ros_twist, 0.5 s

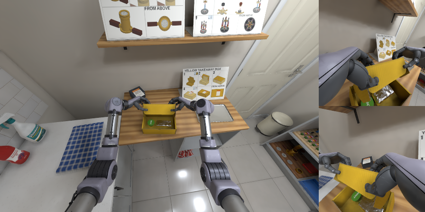R 695 -80 205, -10 77 -63, 96 23 13, 32, tips 16 26 123, 23 73 124, 5 74 125, -13 73 122, -33 72 110. L 696 84 206, -12 -77 -63, -96 25 -13, 32, tips 16 -27 123, 23 -73 125, 5 -74 125, -13 -73 122, -34 -74 109. Base. Head 0 50. Camera 237 0 766, 64 0 -77, 0 -100 0

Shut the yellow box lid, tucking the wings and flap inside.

right_twist: {linear: {x: -0.042, y: 0.003, z: -0.046}, angular: {x: -0.08, y: -0.37, z: 0.14}}
right_gripper: {position: 0.027}
right_thumb: {thumb_x: -0.001, thumb_y: -0.004, thumb_z: 0.002}
right_index: {index_x: 0.000, index_y: 0.000, index_z: 0.000}
right_middle: {middle_x: 0.000, middle_y: -0.003, middle_z: 0.000}
right_ring: {ring_x: 0.001, ring_y: -0.003, ring_z: 0.000}
right_little: {little_x: 0.001, little_y: -0.006, little_z: 0.000}
left_twist: {linear: {x: -0.042, y: -0.003, z: -0.045}, angular: {x: 0.06, y: -0.37, z: -0.14}}
left_gripper: {position: 0.023}
left_thumb: {thumb_x: -0.001, thumb_y: 0.001, thumb_z: 0.002}
left_index: {index_x: -0.001, index_y: 0.003, index_z: -0.001}
left_middle: {middle_x: 0.000, middle_y: 0.005, middle_z: 0.001}
left_ring: {ring_x: 0.000, ring_y: 0.004, ring_z: 0.000}
left_little: {little_x: 0.003, little_y: 0.011, little_z: 0.000}
cmd_vel: {linear: {x: 0.000, y: 0.000}, angular: {z: 0.000}}
head: {pan: 0.00, tilt: 0.00}
